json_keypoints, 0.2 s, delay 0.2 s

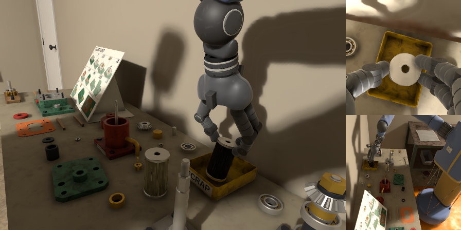R 773 -440 958, 37 -12 -92, -27 -96 1, 39, tips 0 -32 177, 15 26 177, -15 34 178. Base. Camera 330 -503 1163, 85 40 -34, 44 -89 7
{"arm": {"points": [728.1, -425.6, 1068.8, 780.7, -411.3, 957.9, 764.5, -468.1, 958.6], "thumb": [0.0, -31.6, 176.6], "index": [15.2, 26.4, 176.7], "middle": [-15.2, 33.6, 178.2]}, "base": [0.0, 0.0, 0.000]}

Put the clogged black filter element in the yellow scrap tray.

{"arm": {"points": [728.1, -426.7, 1064.9, 781.7, -406.8, 953.8, 762.7, -473.3, 954.3], "thumb": [0.0, -37.0, 176.8], "index": [15.2, 31.9, 177.1], "middle": [-15.2, 39.2, 178.4]}}
